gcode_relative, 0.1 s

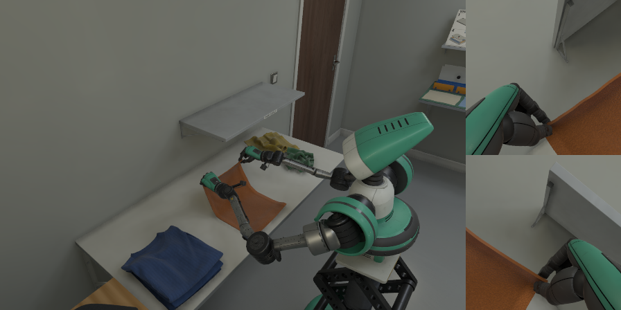R 759 -140 184, 69 10 -72, 71 13 69, 0, tips 15 38 125, 17 51 125, 7 45 63, -10 43 56, -22 42 51. L 760 132 182, 68 -13 -72, -71 13 -70, 0, tips 14 -40 125, 16 -53 126, 6 -45 63, -10 -43 56, -22 -41 51. Base. Camera -196 1052 1170, 55 -65 -53, -77 -64 -2

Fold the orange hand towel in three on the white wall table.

T1 G91 G1 X2.1 Y0.1 Z-2.0
T2 G91 G1 X1.7 Y0.1 Z-1.7 A0.0 B0.0 C0.0 S0.1
